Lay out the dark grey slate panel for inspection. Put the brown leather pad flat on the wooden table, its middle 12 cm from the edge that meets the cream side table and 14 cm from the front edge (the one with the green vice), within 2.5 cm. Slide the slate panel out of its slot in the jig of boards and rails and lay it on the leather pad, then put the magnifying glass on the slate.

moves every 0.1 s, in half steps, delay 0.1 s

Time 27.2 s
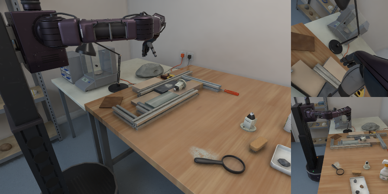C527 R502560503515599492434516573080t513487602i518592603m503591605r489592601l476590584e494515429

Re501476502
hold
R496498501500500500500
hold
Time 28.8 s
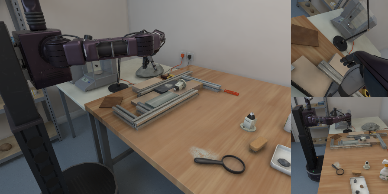C527 R502581503515599492434516573080t513487602i518592603m503591605r489592601l476590584e494532428

R498544501e500548500
R498542501e500544500
R496540501e500540500
R496536499e500536500
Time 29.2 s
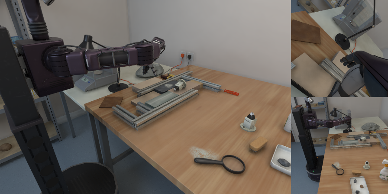C527 R502590503515599492434516573080t513487602i518592603m503591605r489592601l476590584e494541428

R498542499e500542500
R498544501e500546500
R498544501e500548500
R498544501e500548500
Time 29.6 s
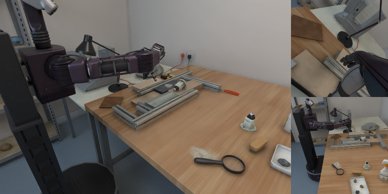C527 R502600503515599492434516573080t513487602i518592603m503591605r489592601l476590584e494552428

R498546499e500548500
R498548499e500548500
R498546501e500548500
R498544501e500548500
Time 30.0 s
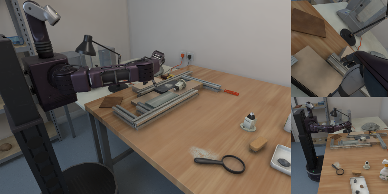C527 R502610503515599492434516573080t513487602i518592603m503591605r489592601l476590584e494562428

R496542501e500546500
R496534501e500540500
R498524501e500530500
R498514501e500520500
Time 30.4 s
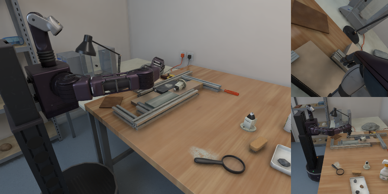C527 R502618503515599492434516573080t513487602i518592603m503591605r489592601l476590584e494570428

hold
hold
hold
R501516502
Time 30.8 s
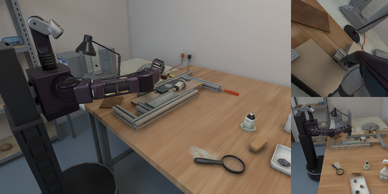C527 R502619503515599492434516573080t513487602i518592603m503591605r489592601l476590584e494571428

R504528505500502500500
R505530511
R502522514
R496512522
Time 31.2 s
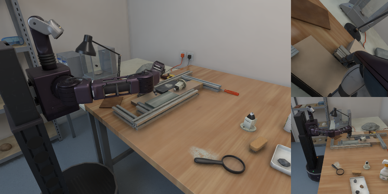C527 R503623504514599492434515574080t513487602i518592603m503591605r489592601l476590584e493573430

R494504529
R494504535m499504499
R500502535m499506499
R513500536m499507498
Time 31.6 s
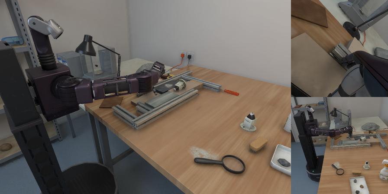C527 R503624510514599493434515574080t513487602i518592603m504588605r490591602l476590584e491575437

R525494534501500498500m499507498
R541486534519498492500m498507498
R556482534535498486500m498508498
R563488530541496484500
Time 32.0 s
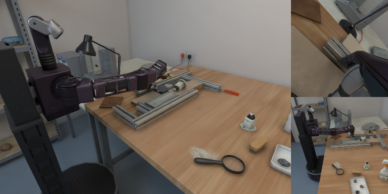C527 R508623516515599497434512574080t513487602i518592603m504591604r490592601l476590584e488575443

R558498527538496487500m500499500
R538510522525496493500m501496501
R518518513
R504522505
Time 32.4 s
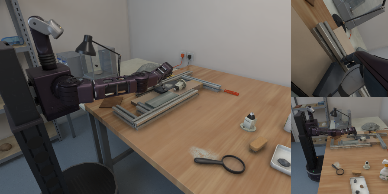C527 R519622522523595522432499574080t513487602i518592603m503594603r489592601l476590584e487579445

R500520500
R498520501
R496518501
R496514499t500501500
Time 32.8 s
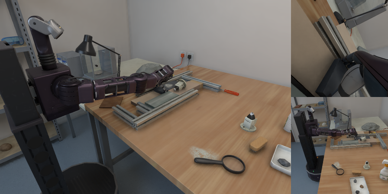C527 R520627523523595523432499574080t512486602i517593603m503592604r489592601l476590584e485582448

R498508499i501498500
Rt501504501i501497501
Rt501504501i501496501
hold
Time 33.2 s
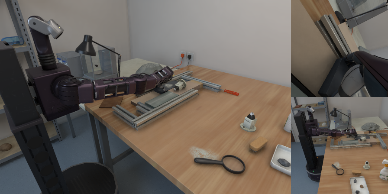C527 R520628523523595523432499574080t512486601i517592602m503592604r489592601l476590584e485582448

R499502498t501501500i500499500m500489501r500494501l501495503
R503502495t501514504i500493503m500496501r500495501l501496502
R503502495t501529504i500485504m500493501
R503502495t502542502i500477505m500492501r500494501
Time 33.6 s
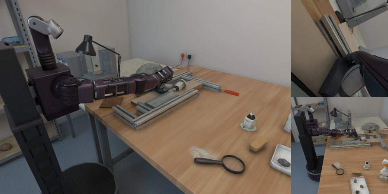C527 R520628523523595522432499574080t512489602i517592603m503588605r490588602l477584588e485582448

Rm500491501
Rt502540501i500477505m500489501r500493502l499501500
Rr500492502
Ri500476505m500488501
Rr500493502
R498504499
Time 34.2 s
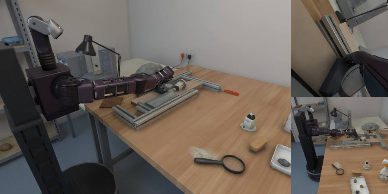C527 R521628522523595522432499573080t512491603i517592603m503589605r489589602l477584588e485582448

R486502489
R474500476e535498427
R457500458500500500500
R441500448
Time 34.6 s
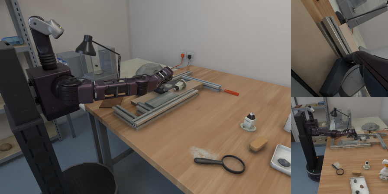C527 R518628520524595523432499574080t510491603i517592603m503589605r489589603l476584588e491581436

R433500442t505539501r501494501
R431500441
R429500442
R429500443e509484424
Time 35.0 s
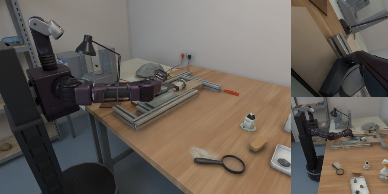C527 R508628510524594523433499574080t511491603i517592603m503588605r489589602l476584588e495581422

R432500447498502501500
R436500452499506502500
R442500467501508502500
R448500480500512500500
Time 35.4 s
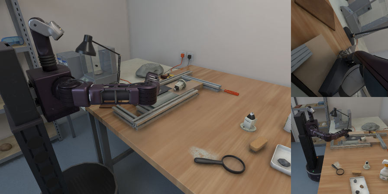C527 R494628499524595522435499576080t512491603i517591603m503588605r489589602l476584588e496577407

R453500497500518500500t503538501i500475505r500493501
R455500509500522500500
R456500515500524500500
R456500513500522500500
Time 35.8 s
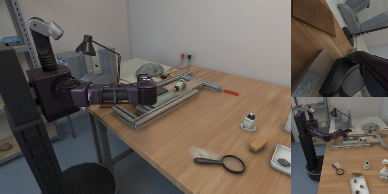C527 R486628498527595518445500584080t510491603i517591603m503588605r489589602l476584588e496575408

R449500502500516500500t506538502
R443500490500510500500
R436500473500502500500
R432500459500498500500
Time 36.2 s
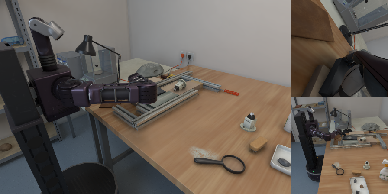C527 R476628498528595516453499588080t511489603i517591603m503588605r489588602l476584588e496576408

R431500456500496500500
R432500459
R437500470500502500500
R442500481500506500500t506540502i500477505m499490501
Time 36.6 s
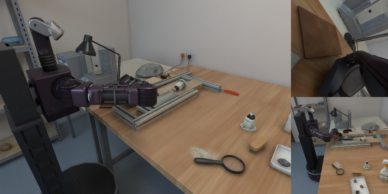C527 R465628490528595516451500587080t511489603i517591603m503588605r489588602l476584588e496577406

R445502497499516498500
R443502510499524496500
R441506519498530492500e489516597
R447510526497534488500t502539502i500474505e483504613
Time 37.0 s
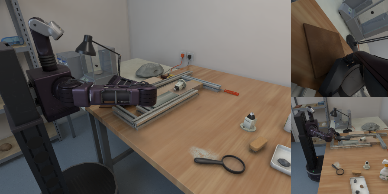C527 R454628489531594512460502592080t514489603i517592603m503588605r489588602l476584588e496580414

R448510528497532490500e474492618
R445506526500526494500t500539502m501490501r500493501e466448618
R448502523503522497500e457420608
R453500518504518499500t498539502i501476505r501493501e452412593
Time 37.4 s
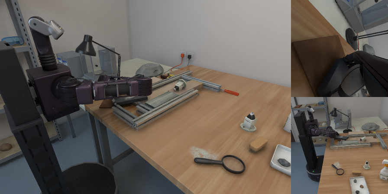C527 R443630494538592502482506598080t515489603i516591603m502588605r489587602l476584588e489573442

R460498514502514499500e453432574
R465498510502510499500e457450558
R477498507e474472533
hold
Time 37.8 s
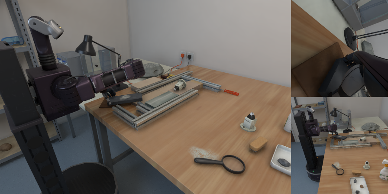C527 R437631496538592499491505600080t512489603i517591603m503588606r489588602l476584588e482563453

hold
hold
R495498506t500529503i501481504m500492500r500494501e495492506
R494498508t500510502i500494502m500497500r500498501e492486509
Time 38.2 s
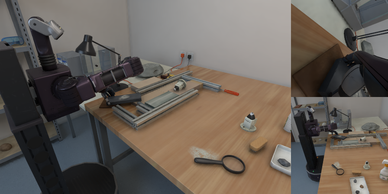C527 R436631496538592499492504600080t512489603i517591603m503588606r489588602l476584588e480561454

R494498508t500499500i500501499m500501500r500501500l500501500e490488509
R502496506501500502500t500497499i500503498m500503499r500503500l500502499e499490496
R533492505500500508500t499496498i500505497m500505497r500505498l500504498e525480457
R568490505500500515500t499492495i500510493m500510494r500510495l500508494e547482418
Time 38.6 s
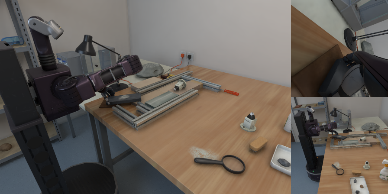C527 R435630497538593499492504600080t512485602i517593602m503589605r489589602l476585588e480560455

R589492505501500518500t499493495i500505497m500507496r500508496e557498394
R591494505502500520500i501500500
R588494503501500518500t501500500r501501499l500504497
R584494503501502518500t501502501m501500500
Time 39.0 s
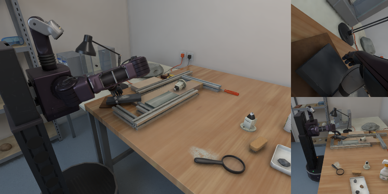C527 R453629498525597499492503600080t512477597i517599598m503598600r489599598l477590584e491558431

R582498503501502518500t501503501l500503498
R578500504501502516500l499503498
R551500504501500510500l499503498
hold
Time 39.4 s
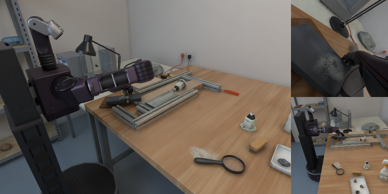C527 R469629498513599500492501600080t513481598i518597599m504598600r490598597l477593582e494557421

hold
Rl500501499
hold
R498498499t500509505i500489506m500489505r500489505l500491506
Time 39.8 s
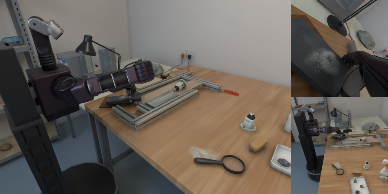C527 R470629499512599500492501600080t513481598i518597599m504598600r490598597l476594581e494557420

R498498494t500511506l500491506
R498498492i500488505m500489504r500489504
Rt500507502i500497501m500499500r500494501
Rt500515504i499488504m500499500r500497501
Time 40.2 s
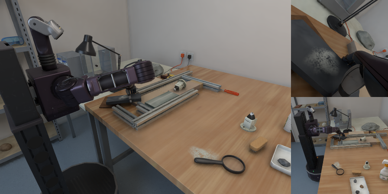C527 R470628498512599500492501600080t513487602i518593603m504590605r490589601l477584588e494557419

R499502496t500531504i499482505m500494501r500495501
Rt501541501i499474505m500489501r500492502
Ri499473506m500488501
Ri499472506m500487501r500490502
hold
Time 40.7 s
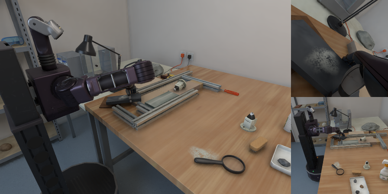C527 R470628498512599500492501600080t513493604i517593602m503590604r490590601l477584588e494557419

R494502500500504500500t501536501i500472506
R487500500500506500500
R473500500504506499500
R458500500508504498500
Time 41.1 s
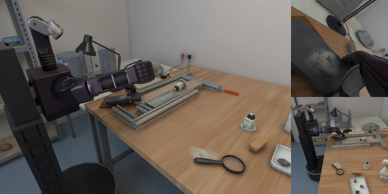C527 R469628498512599500494500600080t510492603i517593603m503590604r489590601l477584588e494557419

R450500500506506498500e499510519
R450502500502506499500
R451502502500506500500
R451502502501506502500
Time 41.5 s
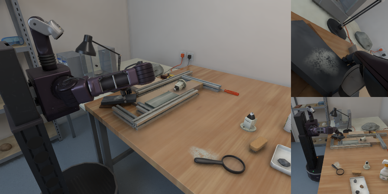C527 R459629498513599503499497600080t512492603i517592603m503589605r489589602l477584588e494560424

R452502501500504508500
R454502499500504515500
R454506499499506511500
R456512500
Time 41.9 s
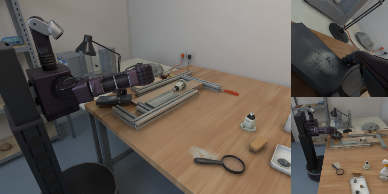C527 R452629498506600504502496600080t512492603i517592603m503589605r489589602l477584588e493563427

R470510503
R485508500
R493504498498500501500t499538501i500474505m501490501r501492502
hold
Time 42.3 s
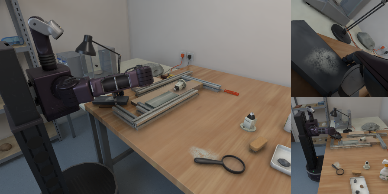C527 R447631498506600504504495600080t514491603i517592603m503589605r489588602l477584588e493566431

hold
R497502503t499519503i500487504m500495501r501496501l500501500
R496502507t501500500i500501500m500499500r500500499
Rt500498500i500502499m500502500r500502500l500502499
R497496505t501497499i500504497m500504498r500504499l500503498
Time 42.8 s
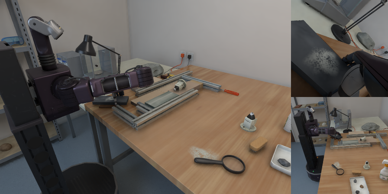C527 R447631499505600504504495600080t513489603i517593602m503589605r489589601l477585588e493567431

R505466503t501494498i500508495m500509496r500508497l500507496
R516432499498502501500t500494496i501506496m500506497r500506497e497436476
R540418486500508500500t499495497i501500500m501503499
R566428470500516500500t499499498i501496502l500503498
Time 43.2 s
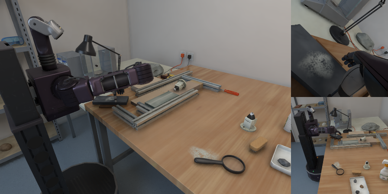C527 R450623499505600503505496600080t514482600i517600598m503597601r489596599l477590584e492557426

R591452448499532502500t499501500l500503498
R608474427499544502500t500502501e507494381
R614492411499554502500e502510372
R615498402501558504500e490520374
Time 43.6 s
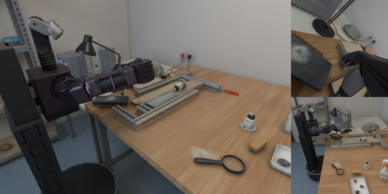C527 R466614489504600502524497597080t513483599i518596600m504596602r489597599l477593582e494554410

R617500399501560504500
R617502395501562502500
R615502394501562502500
R612502392501562502500
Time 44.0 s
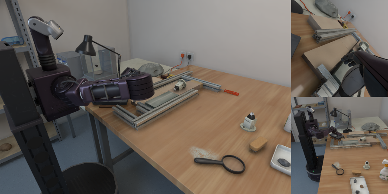C527 R493614466502600503565497576080t513483600i518596600m504596602r489597599l477593582e489562379

R612502390501562502500
R609502389501562502500
R607502388502562499500
R606502384502562499500
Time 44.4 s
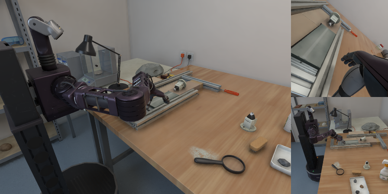C527 R515614444500600504591498542080t513483600i518596600m504596602r489597599l477593582e482569364

R603502381502564499500
R600500379502564499500
R598500378502562499500
R597500376502562499500
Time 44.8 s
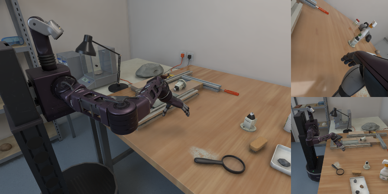C527 R534615423502600506600498504080t513483600i518596600m504596602r489597599l477593582e478572359

R595500375501562498500
R592502373501562498500
R591502376501560496500e517486522
R588506381501556496500
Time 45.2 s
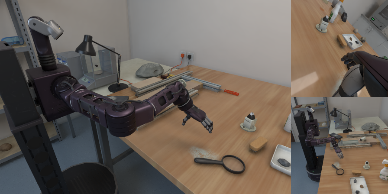C527 R553615398504600508593499463080t513483600i518596600m504596602r489597599l477593582e477573358

R583516391499546496500
R576530405499532498500
R569542422498518499500
R560548435
